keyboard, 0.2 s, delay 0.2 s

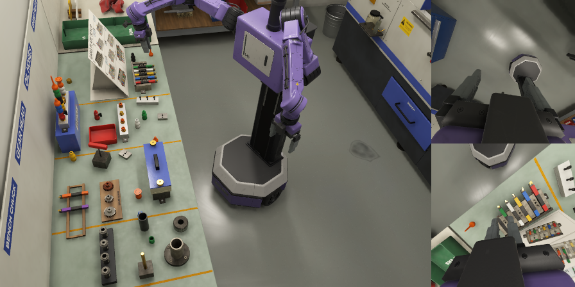R -287 1190 1628, 18 98 -4, -21 0 -98, 21. L 328 1105 953, 0 100 0, -62 0 78, 94. Base. Camera 1351, 4 76 64, 100 -6 0

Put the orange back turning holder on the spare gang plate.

R> a10 r7 s6 i3 e19 j2
